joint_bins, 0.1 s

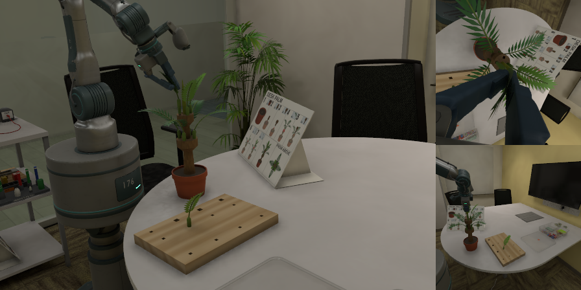R joints 18 -12 127 32 63 0, 386 9 387, 23 42 -88, 47 75 48, 2. Torso joints 145. Base. Camera 1189 -1202 652, -45 84 -31, 89 46 -5

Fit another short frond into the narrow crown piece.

128 128 130 129 126 127 0 128 128 128 128
